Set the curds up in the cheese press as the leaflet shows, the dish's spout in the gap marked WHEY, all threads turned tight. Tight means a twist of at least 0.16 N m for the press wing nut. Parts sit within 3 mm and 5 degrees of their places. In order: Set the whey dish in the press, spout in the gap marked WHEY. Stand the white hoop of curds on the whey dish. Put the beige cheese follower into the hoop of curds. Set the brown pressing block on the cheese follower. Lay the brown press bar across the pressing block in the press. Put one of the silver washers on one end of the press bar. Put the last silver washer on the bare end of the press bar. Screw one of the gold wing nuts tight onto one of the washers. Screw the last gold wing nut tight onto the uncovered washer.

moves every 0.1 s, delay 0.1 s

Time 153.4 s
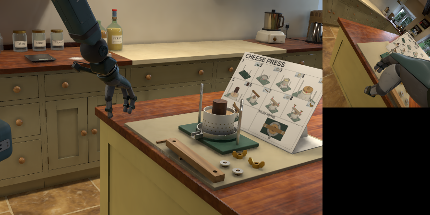C517 R472594539501600499561500579055t515511624i521582625m504582626e422471472

R540512486500509500500t500501500i500499500m500499500
R547514483500510500500t500507499i500495499m500497499
R549514482501511500500t500502500i500498500m500498500
R550514481501511500500t500506500i500495500m500497500
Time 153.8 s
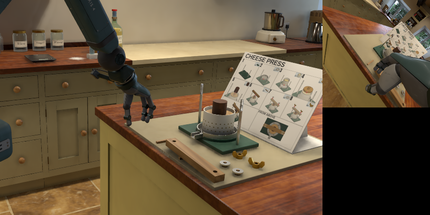C517 R488599534500600499571501571046t516517624i521577625m504578625e430475474

R551514481500510500500t500499500i500501500m501500500
R551515481500509500500i500501500
R550515481500509499500m500501500
R548514482501508499500
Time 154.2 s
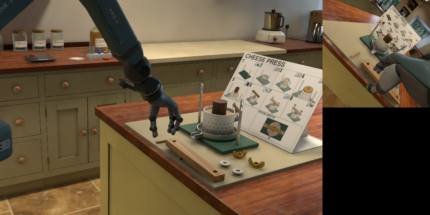C517 R509605527500600499580501560045t515517624i521577625m505577625e442483474

R545512483501508499500
R536510486500506500500
R525507490500504500500
R513503495
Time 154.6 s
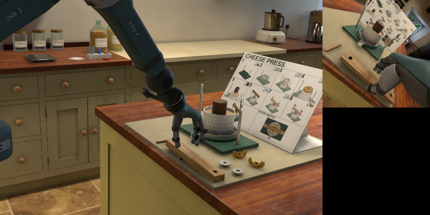C517 R525609521499600500586501552045t515517624i521577625m504578625e451491472

R504501497
hold
hold
R502505501
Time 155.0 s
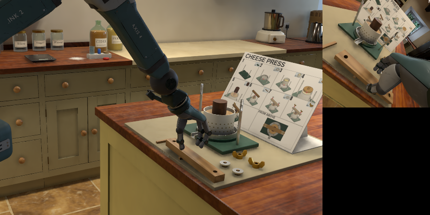C517 R527610520500600500586500551045t515517624i521577625m504578625e453492472

R503511503
R504516504
R504518503
R502516501
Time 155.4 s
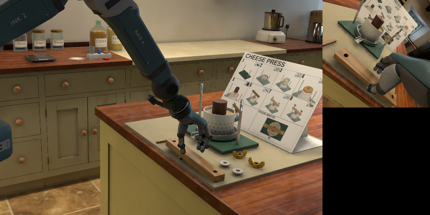C517 R528615521500600500586500551045t515517624i521577625m504578625e455495473

R501513500
R500507500
hold
hold
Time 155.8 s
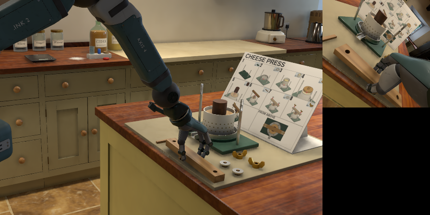C517 R529619521500600500586500551045t515517624i521577625m504578625e457499474

hold
Rt500505500i500495500m500495500
hold
Rm500495500
Rt500503500i500496500m500495500
Rt500503500i500496500m500495500
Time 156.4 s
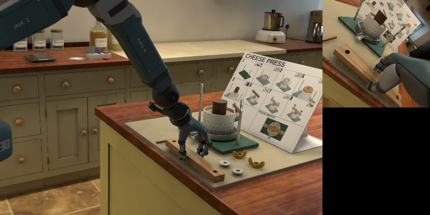C517 R529619521500600500586500551037t516521624i521573625m504573625e457499474

Ri500496500m500495500
Rt500505499m500498499
Rt501520495i499489497m500494497
Rt503533489i499480494m500490496
Rt503536486i499477492m500487495
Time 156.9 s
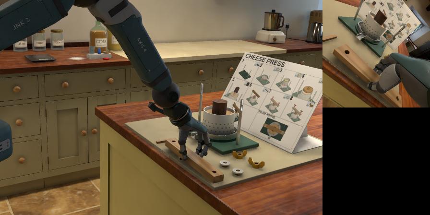C517 R529619521500600500586500551031t516523624i521569625m504570625e457499474

R500495499t504536486i500476492m501486496
R499486497i500475491m501486495
R498472493500501500500
R497459488500502500500t503536486
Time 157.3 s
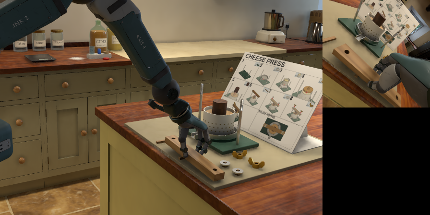C517 R529616520500600500586500551030t516524624i523569625m505569625e456497474

R496450483500502500500
R495446480500503500500
R495447480500503500500
R495448481500503500500
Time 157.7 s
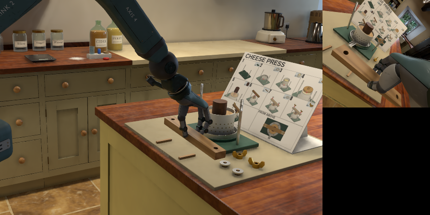C517 R527596513500600500588499547030t515524624i523568625m505569625e448484467

R496455483t505537485i497477491
R497466487499502500500
R499480492
R500492496
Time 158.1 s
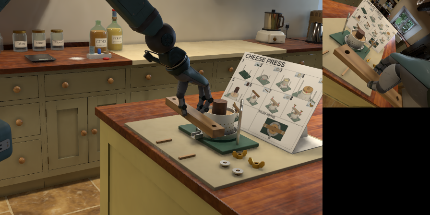C517 R525579507501600500589499545030t516524624i520569625m504569625e438474460

hold
R500500500
hold
B503500501
B513500503
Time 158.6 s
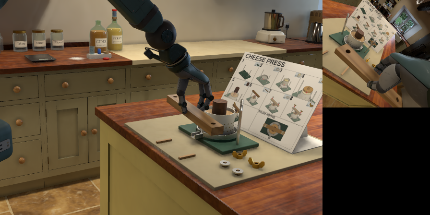C517 R525578507501600500589499545029t516524624i520569625m504569625e437473459

B528500508
B542501518
B553502526
R500500502 B560503526
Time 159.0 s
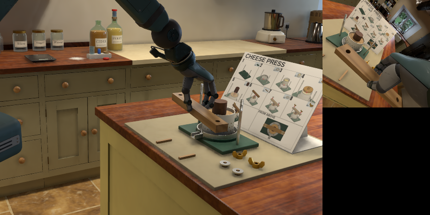C517 R530578515501600500590499544029t516524624i520569625m504569625e441473468

R500499500500500500500 B563503525
B562503523
Rt502537485 B557503520
B549503516
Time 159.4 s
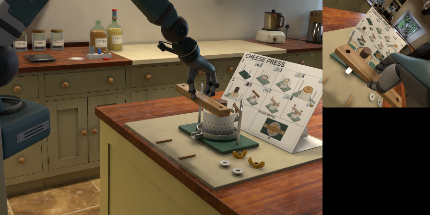C517 R535578546500600500587500549029t516524624i520569625m504569625e449473494

B538503512
B524503507
hold
R499498497
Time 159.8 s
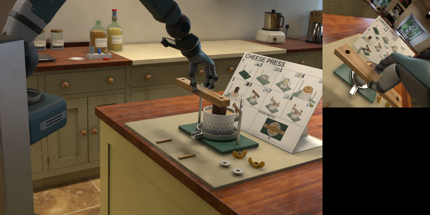C517 R536578568500600500585500553029t515524624i520569625m504569625e453473511

hold
hold
hold
hold
